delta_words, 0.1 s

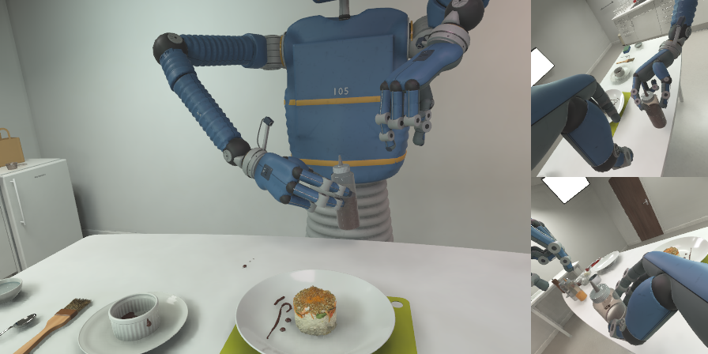R 163 296 929, 90 43 0, 0 0 -100, 46, tips 25 39 197, 43 113 200, 10 109 199, -18 69 90. L 322 160 887, -3 100 0, 88 2 47, 41, tips 26 -28 198, 27 -121 200, 11 -70 119, -18 -64 106. Camera 447, -2 25 97, 100 7 0

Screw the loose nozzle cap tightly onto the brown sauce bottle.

R left 34 up 2 away 12 cw 10 tipright 1 close 15t506527493i497481495m500492498r500500500 L right 4 near 1 tipright 1t500500500i500501500m500500500r500500499
